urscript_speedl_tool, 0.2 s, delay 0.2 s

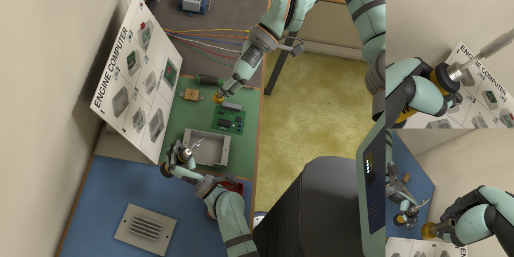R 115 609 462, -41 91 1, -44 -18 -88, 7, tips 13 30 104, 18 50 105, 4 49 104. L 10 780 412, -20 -13 97, 96 15 22, 0, tips 12 -40 100, 17 -35 102, 3 -37 102. Base. Camera 1736, 6 86 50, 100 -6 0

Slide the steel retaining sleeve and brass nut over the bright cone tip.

speedl(in_tool([0.079, 0.203, 0.039, 0.00, 0.00, 0.00]), a=5) # right
rq_move(255) # right
set_thumb([0.000, 0.000, 0.000]) # right
set_index([0.000, 0.000, 0.000]) # right
set_middle([0.000, 0.000, 0.000]) # right
speedl(in_tool([-0.001, -0.002, -0.001, 0.00, 0.00, 0.00]), a=5) # left
rq_move(255) # left
set_thumb([0.000, 0.000, 0.000]) # left
set_index([0.000, 0.000, 0.000]) # left
set_middle([0.000, 0.000, 0.000]) # left
set_base([0.000, 0.000, 0.00])
